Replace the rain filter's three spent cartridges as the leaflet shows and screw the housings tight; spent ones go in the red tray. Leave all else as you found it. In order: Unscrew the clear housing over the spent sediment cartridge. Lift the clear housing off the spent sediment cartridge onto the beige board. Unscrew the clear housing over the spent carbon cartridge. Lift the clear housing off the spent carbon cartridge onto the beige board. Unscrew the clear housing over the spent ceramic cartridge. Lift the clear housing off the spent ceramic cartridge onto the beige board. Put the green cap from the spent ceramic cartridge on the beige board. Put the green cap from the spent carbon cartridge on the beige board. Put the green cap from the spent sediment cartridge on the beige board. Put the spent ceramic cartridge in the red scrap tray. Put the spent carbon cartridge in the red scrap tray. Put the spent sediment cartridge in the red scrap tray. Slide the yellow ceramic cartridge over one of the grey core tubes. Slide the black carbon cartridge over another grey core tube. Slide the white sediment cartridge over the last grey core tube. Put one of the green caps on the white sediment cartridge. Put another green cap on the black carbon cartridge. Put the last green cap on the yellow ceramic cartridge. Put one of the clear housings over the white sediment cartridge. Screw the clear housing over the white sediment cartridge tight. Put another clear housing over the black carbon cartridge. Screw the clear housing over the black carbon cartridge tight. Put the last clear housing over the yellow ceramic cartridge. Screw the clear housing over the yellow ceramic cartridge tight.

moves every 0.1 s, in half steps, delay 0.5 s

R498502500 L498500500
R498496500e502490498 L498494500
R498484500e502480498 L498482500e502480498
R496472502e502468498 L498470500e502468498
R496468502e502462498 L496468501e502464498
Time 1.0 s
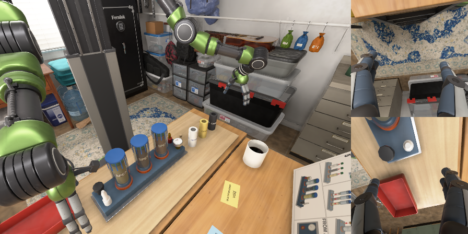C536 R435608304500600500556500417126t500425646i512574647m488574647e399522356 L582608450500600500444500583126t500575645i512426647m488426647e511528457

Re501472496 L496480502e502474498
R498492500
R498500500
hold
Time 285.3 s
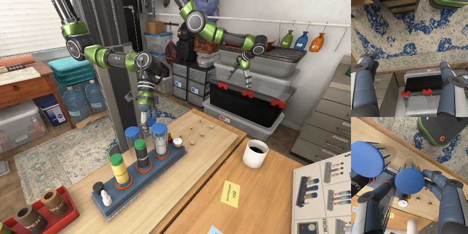C536 R472602382500600500515500599051t500465646i512534647m488533647e397541439 L596602488500600500444500583126t500575645i512426647m488426647e526523495

R496378501500468500500
R498378498500468500500m500487497
R497380490500468500500
R496390468500468500500
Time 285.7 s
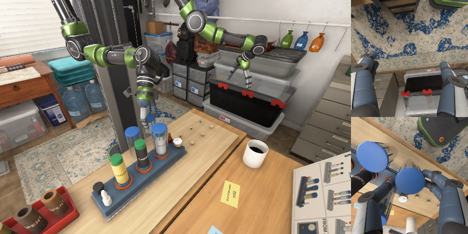C536 R472595382500600500512500599048t500468645i512534646m488532647e397541439 L596602488500600500444500583126t500575645i512426647m488426647e526523495

R495404444500468500500
R495432416500468500500
R494462394500470500500
R493486382500470500500
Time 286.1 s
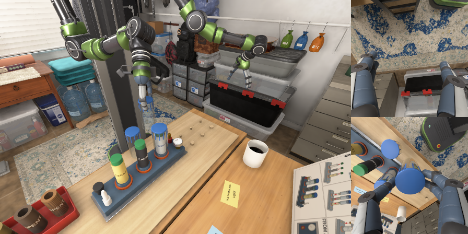C536 R472573382500600500493500600048t500468645i512533646m488532647e397541439 L596602488500600500444500583126t500575645i512426647m488426647e526523496

R493502382498470500500
R493512398498472498500
R494520420498478498500
R495522448500484498500
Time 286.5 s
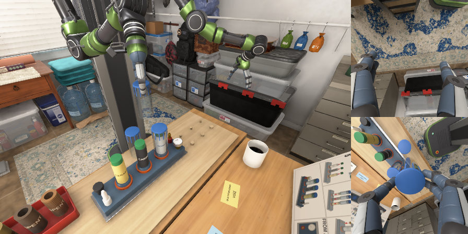C536 R472554371500600500471500596048t500468645i512533646m488532647e403538430 L596602488500600500444500583126t500575645i512426647m488426647e526522495

R496522470500490498500
R496516484498494498500
R495512493498496500500
hold
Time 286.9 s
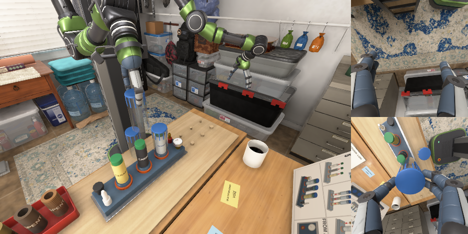C536 R471554352500600500455500589048t500468645i512533646m488532647e406535422 L596602488500600500444500583126t500575645i512426647m488426647e526523496

hold
hold
R500522502
R501548504
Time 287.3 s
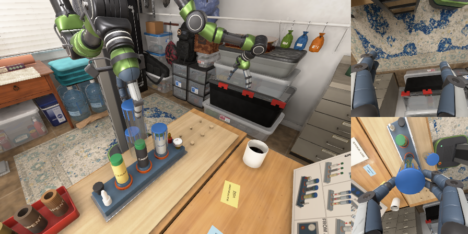C536 R471558344500600500448500586048t500468645i512533646m488532647e406534419 L596602488500600500444500583126t500575645i512426647m488426647e526523496

R501576504
R498592502
R496600501
R496598501
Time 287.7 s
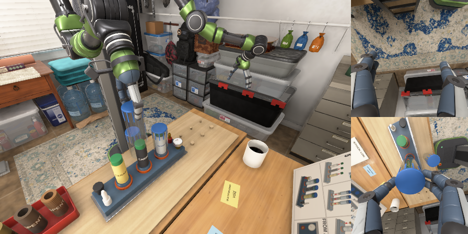C536 R471559344500600500447500585048t500468645i512533646m488532647e406534419 L596602488500600500444500583126t500575645i512426647m488426647e526523496

R496580501
R498562500
R498542500
R498530502
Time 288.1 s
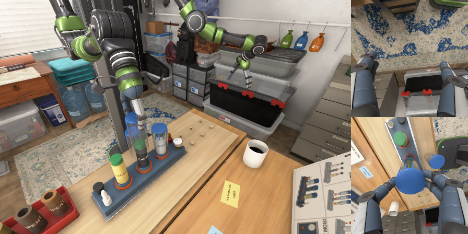C536 R472573344500600500447500585048t500468645i512533646m488532647e403535422 L596602488500600500444500583126t500575645i512426647m488426647e526523496

R496516502
R496508502
hold
hold
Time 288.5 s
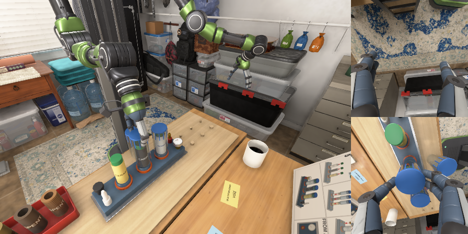C536 R471587344500600500447500585048t500468645i512533646m488532647e402536422 L596602488500600500444500583126t500575645i512426647m488426647e526523496

R498504500502544498500t500518495i500485497m500485497
R496504501502586498500t500520494i500483496m500483496
R496504501500616500500t500521494i500482496
R496504502498624500500
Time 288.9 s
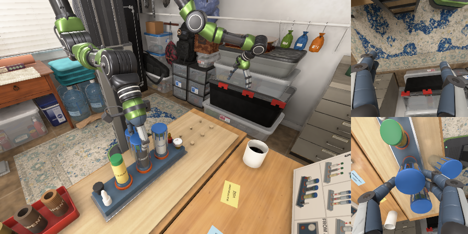C536 R471589344500600500447500585048t500468645i512533646m488532646e402536423 L596602488500600500444500583126t500575645i512426647m488426647e526523496

R496504502498626500500
R496504502500626500500
R496504502500626502500t500522494
R497504504500624502500
